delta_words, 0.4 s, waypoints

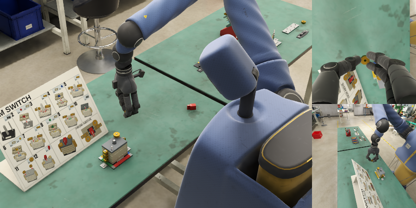R -115 1104 1373, 2 100 0, 51 -1 -86, 12, tips 0 -18 176, 15 15 178, -15 17 178. Base. Camera 1236, 0 62 79, 100 0 0

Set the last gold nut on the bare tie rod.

R left 33 near 106 tipnear 1 ccw 34 close 12t500507498i500495498m500493498 B500500500
